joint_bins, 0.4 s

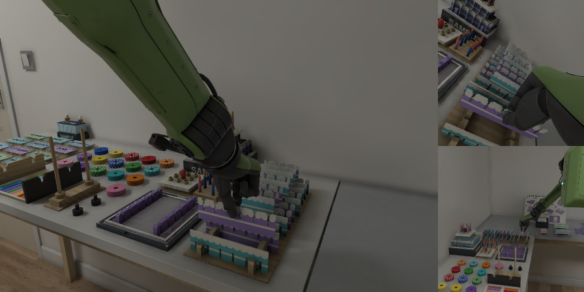R joints -45 70 82 2 77, 311 -561 93, 10 -2 -99, 98 -17 10, 0, tips 15 40 125, 16 53 126, 6 44 66, -10 41 59. Torso joints 904. Base. Camera -161 -729 367, 88 37 -29, 39 -92 0

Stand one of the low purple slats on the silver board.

127 129 128 128 129 0 128 128 128 128 128 128 128 128 128 128 128 128 150 128 128 128
